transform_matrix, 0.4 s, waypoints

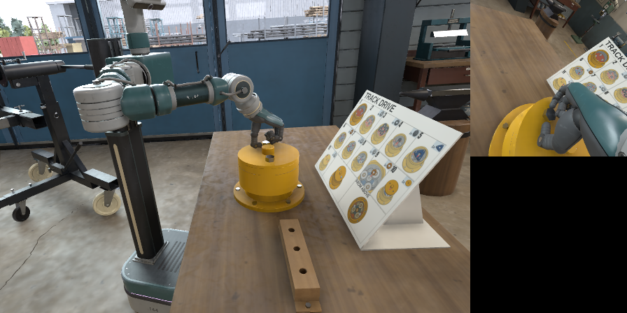R 543 -171 128, -1 -1 -100, 72 70 -1, 17, tips 17 25 107, 17 69 108, 6 44 75, -10 41 66, -21 39 59. Base. Camera 687 -963 453, -27 87 -40, 96 27 -6
matrix: -0.699 0.715 -0.014 0.543 0.715 0.699 -0.006 -0.171 0.006 -0.014 -1.000 0.128; gripper: 0.017; thumb: 0.017 0.025 0.107; index: 0.017 0.069 0.108; middle: 0.006 0.044 0.075; ring: -0.010 0.041 0.066; little: -0.021 0.039 0.059
base: 0.000 0.000 0.000

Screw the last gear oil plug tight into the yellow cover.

matrix: -0.970 0.244 -0.005 0.544 0.244 0.970 0.004 -0.169 0.006 0.002 -1.000 0.129; gripper: 0.008; thumb: 0.017 0.030 0.107; index: 0.018 0.060 0.108; middle: 0.006 0.043 0.074; ring: -0.010 0.041 0.064
base: 0.000 0.000 -0.001
